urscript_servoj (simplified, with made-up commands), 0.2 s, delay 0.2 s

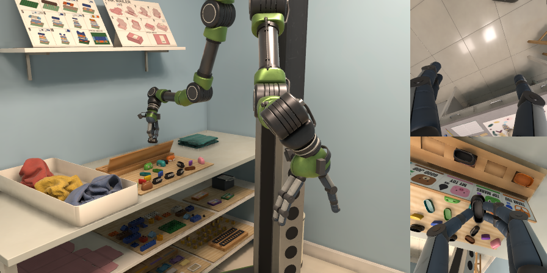R joints 64 14 75 37 -109 65, 328 -582 158, 2 1 -100, -55 -83 -2, 15, tips 0 -18 145, 12 15 146, -12 15 147. L joints 65 32 67 -39 -113 -76, 254 739 271, 0 0 -100, -100 0 0, 126, tips 0 75 145, 12 -74 147, -12 -74 147. Torso joints 815. Base. Camera 732 1392 632, -33 -92 -23, -94 34 -1
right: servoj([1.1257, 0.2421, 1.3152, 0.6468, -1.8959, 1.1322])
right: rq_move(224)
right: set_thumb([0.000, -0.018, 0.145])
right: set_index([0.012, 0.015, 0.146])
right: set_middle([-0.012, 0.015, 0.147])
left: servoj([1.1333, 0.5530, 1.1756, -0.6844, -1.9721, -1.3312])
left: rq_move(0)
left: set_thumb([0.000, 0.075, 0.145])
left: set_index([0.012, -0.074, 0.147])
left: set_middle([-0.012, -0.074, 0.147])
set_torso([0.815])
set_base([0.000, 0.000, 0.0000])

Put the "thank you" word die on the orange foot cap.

right: servoj([1.2215, 0.1888, 1.3493, 0.7136, -1.3467, 1.7246])
right: rq_move(254)
right: set_thumb([0.000, -0.008, 0.142])
right: set_index([0.012, 0.007, 0.144])
right: set_middle([-0.012, 0.006, 0.144])
set_base([0.000, 0.000, 0.0001])
